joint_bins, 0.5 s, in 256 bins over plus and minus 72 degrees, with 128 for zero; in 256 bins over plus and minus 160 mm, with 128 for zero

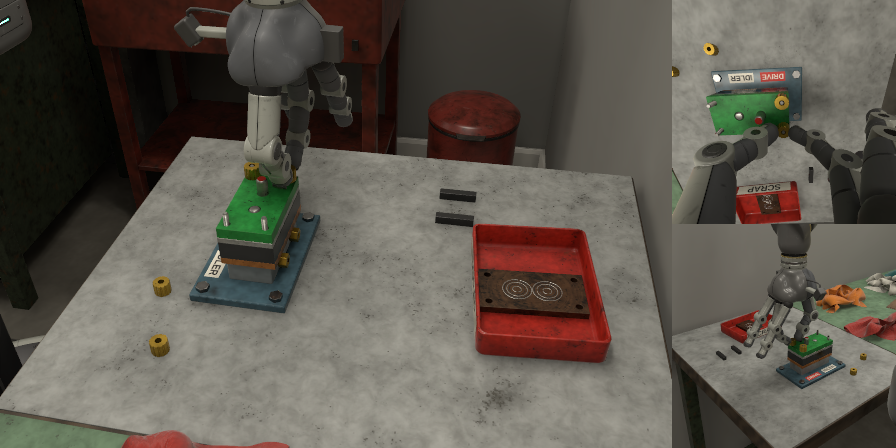R joints 15 29 27 119 -33 42 -74, 518 68 105, 0 0 -100, -1 100 0, 12, tips 0 -19 175, 30 107 171, 0 16 177, -30 108 170. Torso joints 770. Base. Camera 780 -533 512, -26 75 -60, 95 31 -3

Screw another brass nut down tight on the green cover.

142 132 145 128 113 132 61 30 128 123 129 128 130 127 128 135 130 128 130 127 128 128 128 128
